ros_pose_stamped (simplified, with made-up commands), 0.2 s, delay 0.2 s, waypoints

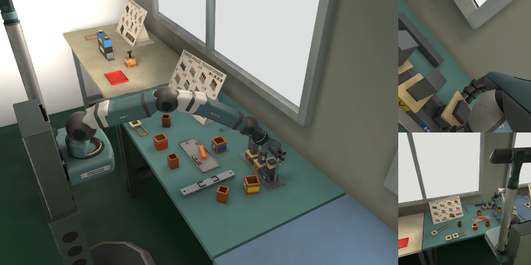R 771 -298 954, -2 -21 -98, 99 -13 0, 54, tips 15 12 124, 24 81 125, 7 81 126. Base. Camera -96 -1201 1994, 39 71 -59, 87 -49 -1
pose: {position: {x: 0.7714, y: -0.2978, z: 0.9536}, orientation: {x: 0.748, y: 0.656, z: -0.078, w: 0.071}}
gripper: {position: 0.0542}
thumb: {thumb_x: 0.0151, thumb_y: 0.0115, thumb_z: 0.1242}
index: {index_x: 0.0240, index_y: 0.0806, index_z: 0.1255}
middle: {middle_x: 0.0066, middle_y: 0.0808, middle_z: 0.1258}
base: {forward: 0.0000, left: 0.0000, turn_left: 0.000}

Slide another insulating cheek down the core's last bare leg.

pose: {position: {x: 0.7716, y: -0.2979, z: 0.9105}, orientation: {x: 0.748, y: 0.656, z: -0.078, w: 0.070}}
gripper: {position: 0.0406}
thumb: {thumb_x: 0.0158, thumb_y: 0.0180, thumb_z: 0.1244}
index: {index_x: 0.0231, index_y: 0.0770, index_z: 0.1252}
middle: {middle_x: 0.0066, middle_y: 0.0773, middle_z: 0.1254}
base: {forward: 0.0001, left: 0.0000, turn_left: 0.000}
